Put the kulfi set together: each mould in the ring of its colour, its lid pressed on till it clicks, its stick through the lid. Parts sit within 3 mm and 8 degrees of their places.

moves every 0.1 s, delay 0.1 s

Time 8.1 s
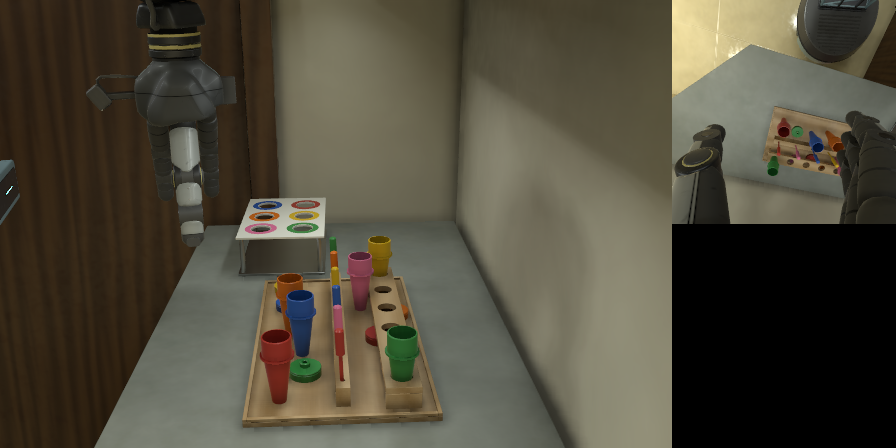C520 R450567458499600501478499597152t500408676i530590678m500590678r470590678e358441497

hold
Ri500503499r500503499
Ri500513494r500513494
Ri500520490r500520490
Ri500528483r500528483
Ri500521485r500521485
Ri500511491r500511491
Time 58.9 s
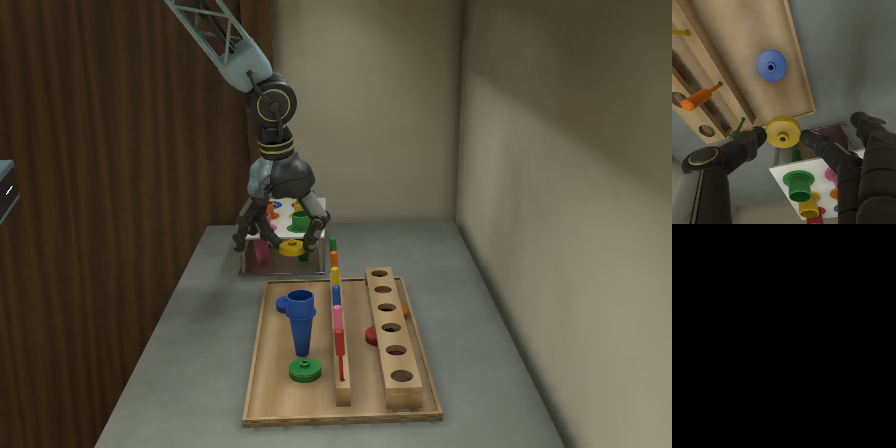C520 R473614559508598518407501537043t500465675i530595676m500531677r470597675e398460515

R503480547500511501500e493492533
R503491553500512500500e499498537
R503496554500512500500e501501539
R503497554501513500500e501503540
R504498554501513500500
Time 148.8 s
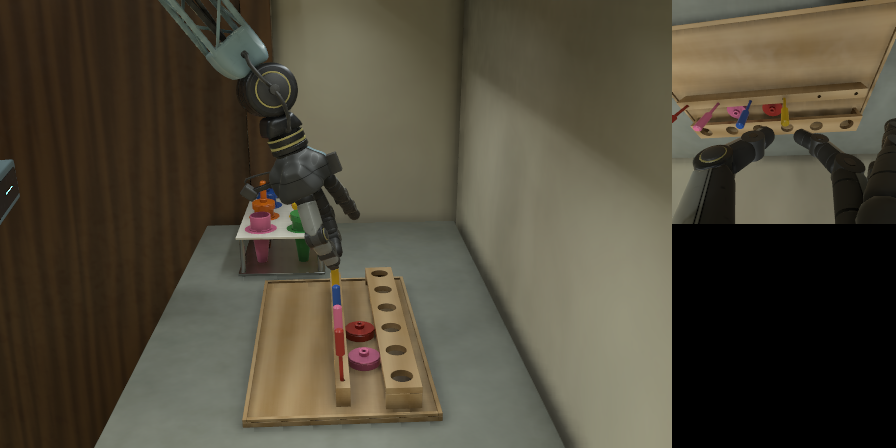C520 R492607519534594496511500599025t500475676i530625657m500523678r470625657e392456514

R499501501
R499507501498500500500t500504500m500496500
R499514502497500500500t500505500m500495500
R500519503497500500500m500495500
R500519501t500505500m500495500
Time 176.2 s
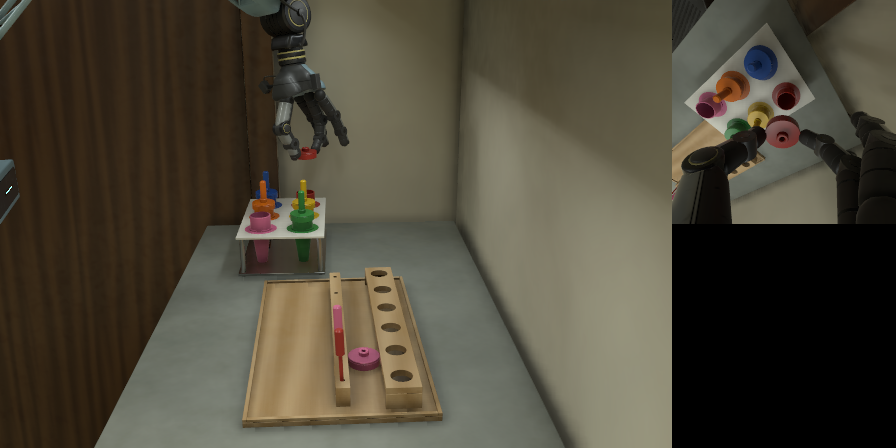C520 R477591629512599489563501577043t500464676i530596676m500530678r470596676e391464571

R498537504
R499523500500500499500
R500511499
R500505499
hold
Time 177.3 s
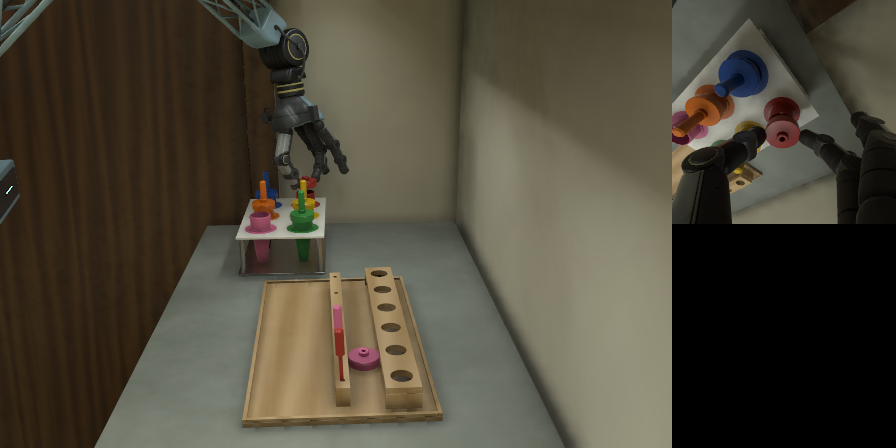C520 R476607630514598489565500576043t500464676i530596676m500530678r470596676e395471578

R499511499
R499510499
R499509500
R500506500
R500502500
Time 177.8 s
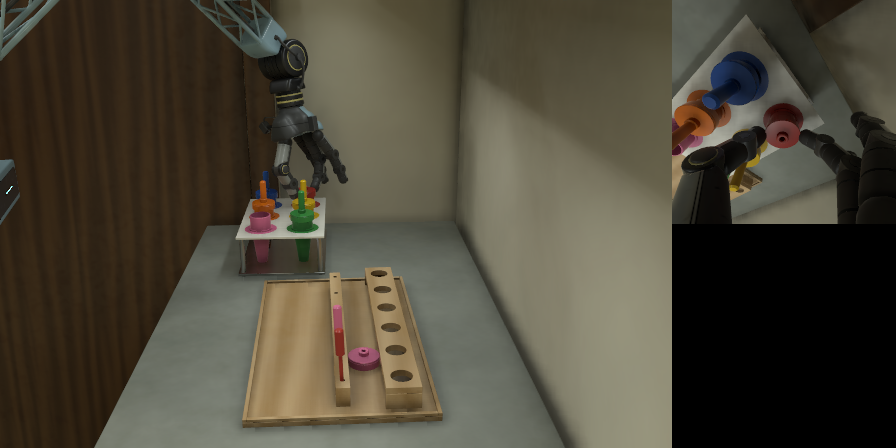C520 R476612630513598489565500576043t500464676i530596676m500530678r470596676e396473579

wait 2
R500501500t500508499i500502499m500487497r500501499
R500503500t500516496i500505498m500476492r500505497
R500505500t500525492i500504498m500463485r500504498
R500508500t500526492i500500499m500462484r500501500
R500510500t500526492i500497501m500462484r500498501
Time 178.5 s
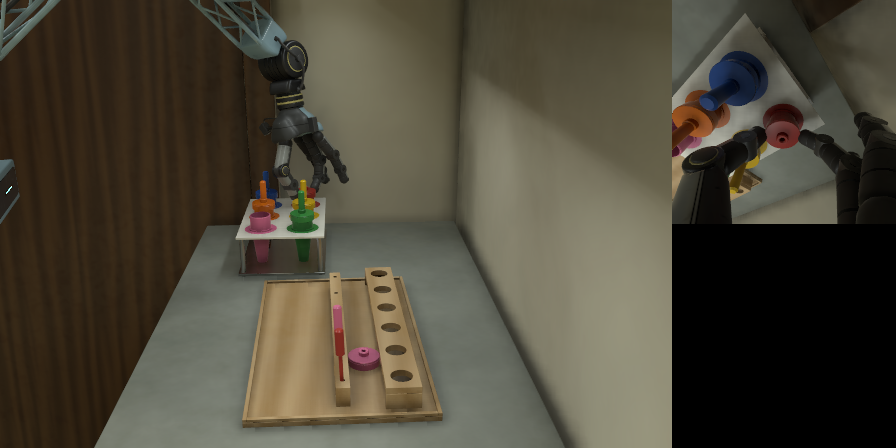C520 R476612630514598489565500576041t500465675i530599674m500529677r470599674e396473580

R500511500r500496502
R500513500t500526491i500498501
R501501501i500498501
R500500501
hold
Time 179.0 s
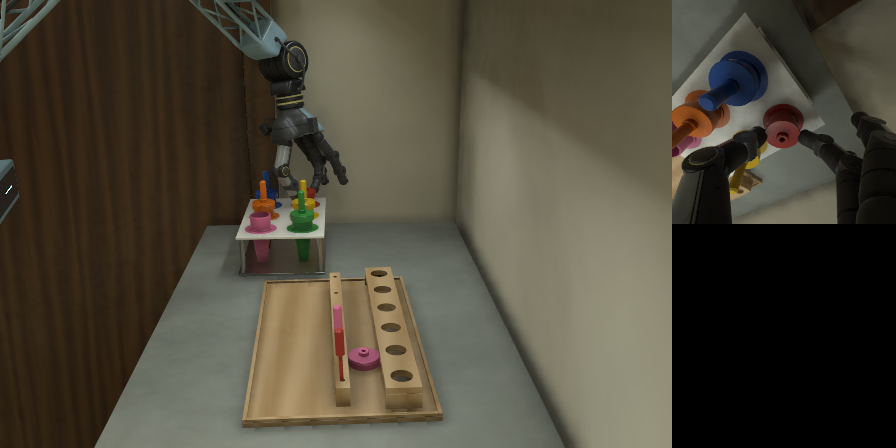C520 R476612630513598489565500576040t500465675i530596676m500529677r470596676e397473580

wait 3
Rt500518495m500473491r500499500
R499501500t500505499m500492498r500499500
Rt500499500m500499500r500501500
Rm500500499r500501500
Rt500499500m500500499
hold
Rt500497500m500502500
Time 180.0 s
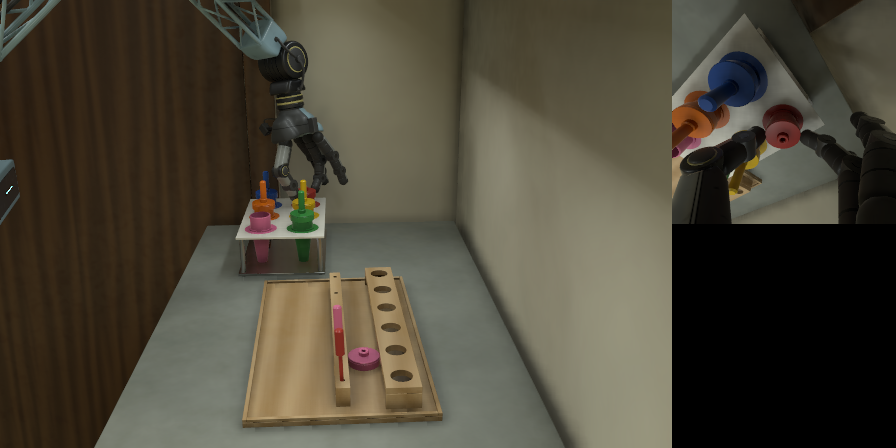C520 R476613630514598489565500576045t500463675i530595676m500532677r470596676e396473580

Rt500495500m500503501
Rm500503501
R500495499t500498500i500502499r500502499
R500487499i500514492m500503500r500515492
R501474496t500501500i500520489m500503500r500520488
R502462491500499500500i500518489r500520486
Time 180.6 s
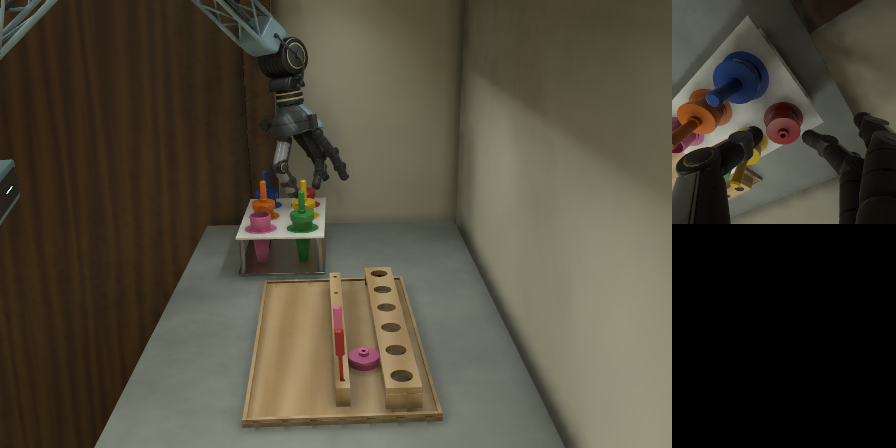C520 R476609630514598489564500576053t500459675i530603672m500536678r470604672e396472579

R504458478501497500500i500513491r500513490
R506463464501495500500t500500501i500511492r500510492
R509475452501493501500i500508494
R511487447501492501500i500505496r500504497
R511497444502492500500
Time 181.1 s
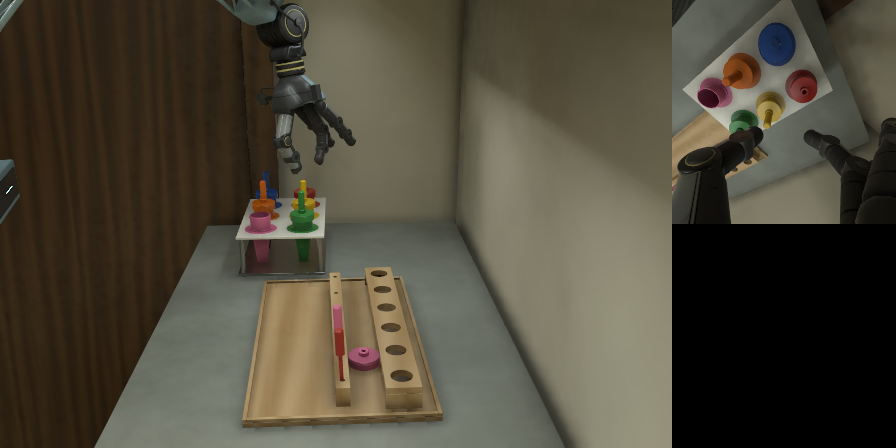C520 R479592614515599492558498582054t500460676i530624658m500537678r470623658e390461566

R511503443502492500500m500501501
R510507444502492500500t500498500m500503501
R511509445501492500500m500503500
R510510444501492501500
R510510444502492501500
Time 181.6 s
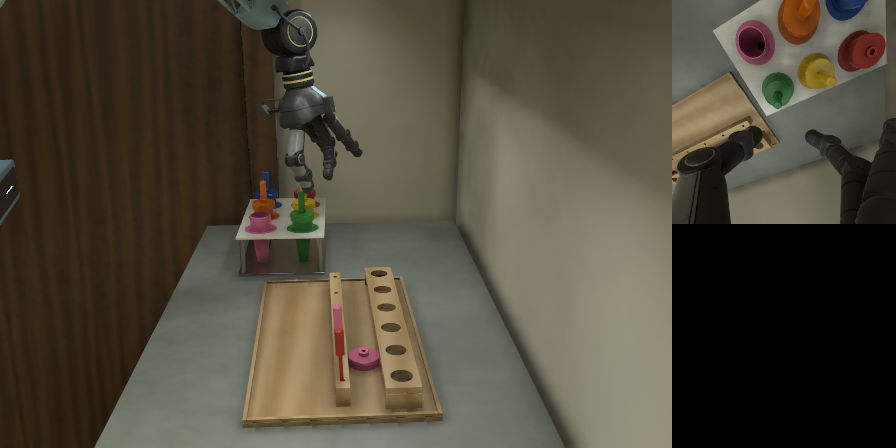C520 R485595586516599497545496589058t500458676i530624657m500540678r470625657e392457549

R511510444502492500500t500499500
R511509444502492500500
R510509445501492500500
R510510444501492501500
R510510444502492501500
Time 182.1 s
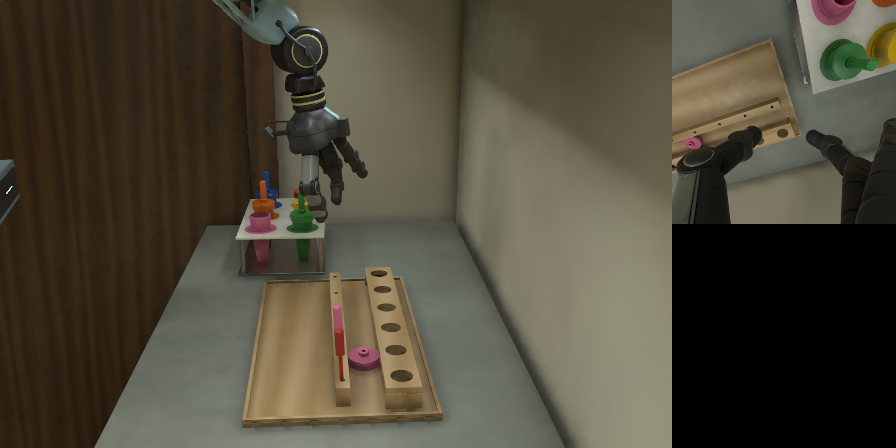C520 R491600558515599502531493595059t500458676i530624657m500540678r470625657e396457530

R511510444502492500500
R511510444502492500500
R510510445502492501500
R510510445502493501500
R511510444501492500500
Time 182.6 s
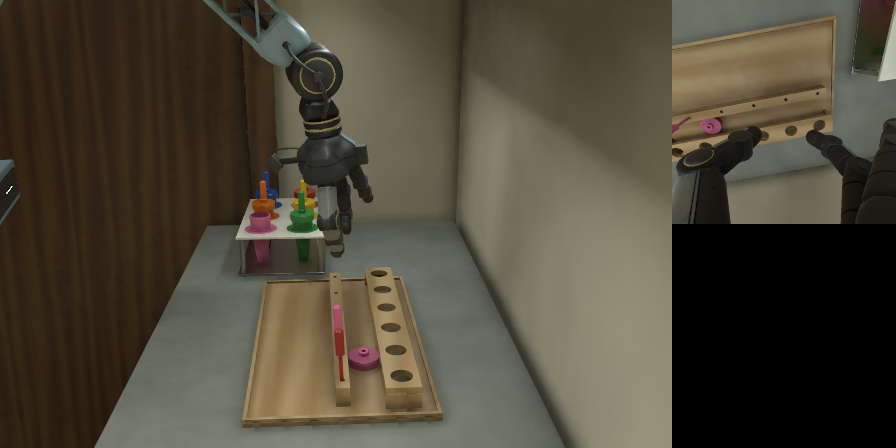C520 R496605530512599508517490598060t500458676i530624657m500541678r470625657e400462510

R510510445501492500500
R510509444501492501500
R510511445502492501500
R510514446502492501500
R509522454501494501500
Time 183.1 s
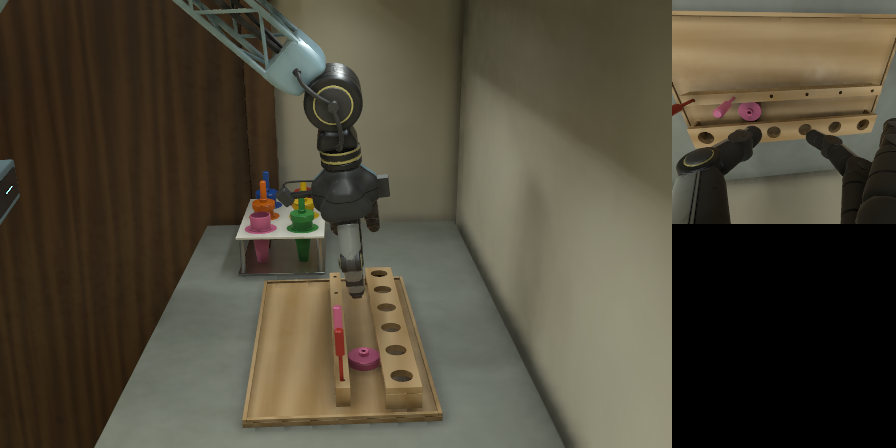C520 R502610502510599512502487599060t500458676i530624657m500540678r470625657e403471490

R507531464501495500500
R504531479500497500500
R501523490
R500512498
R500506500
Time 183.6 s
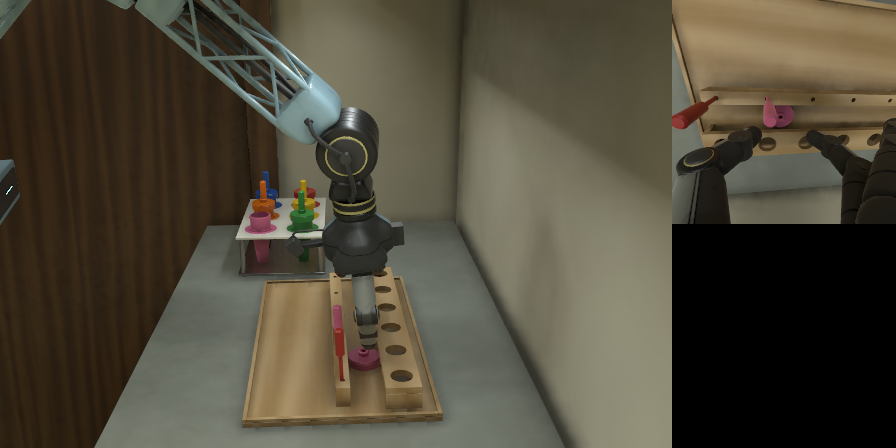C520 R505623489508599514496486599060t500458676i530624657m500540678r470625657e408483478

hold
hold
hold
hold
R500507501
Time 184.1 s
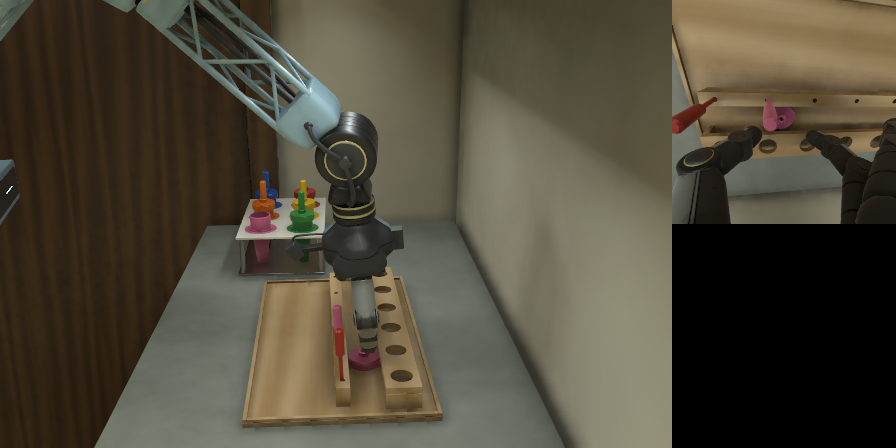C520 R505624489508599514496486599060t500458676i530624657m500540678r470625657e409484478

R499515501
R499522501500499500500
R500523502
R500517508
R500510514
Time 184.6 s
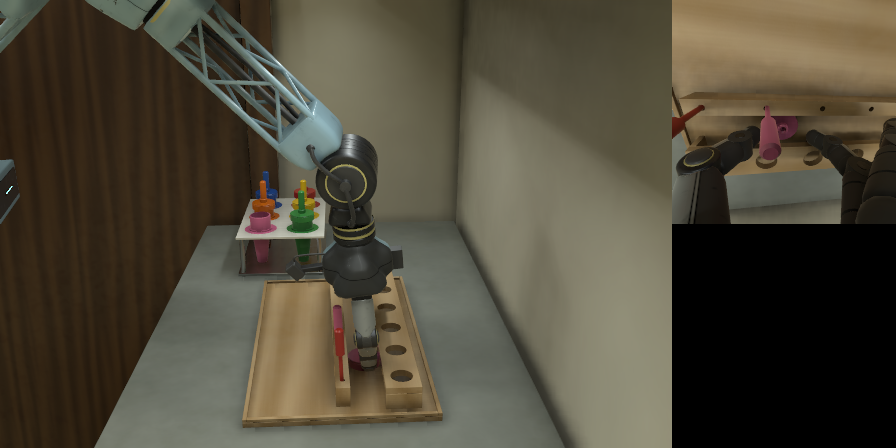C520 R505633489508599514496486599060t500458676i530624657m500540678r470625657e412488477

R499502519
R499500521
R499500521
R499500521
R499500521
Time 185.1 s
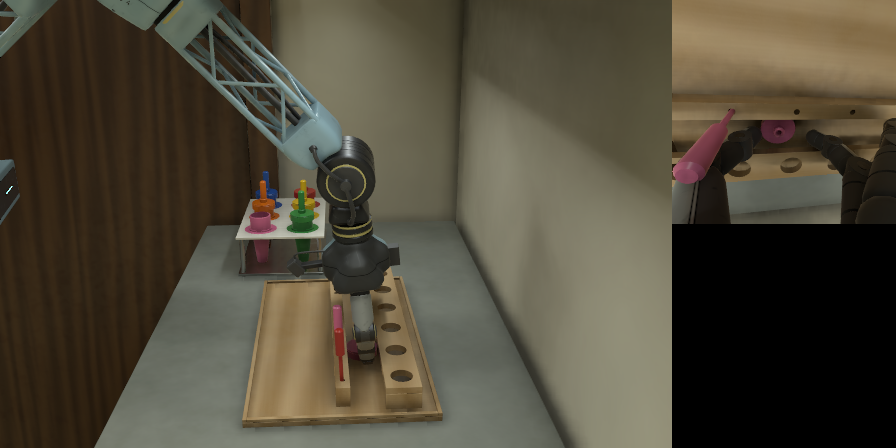C520 R505634499508599514496487599060t500458676i530624657m500540678r470625657e414487482

R499500521
R499500522
R500500521
R500499521
R500499521
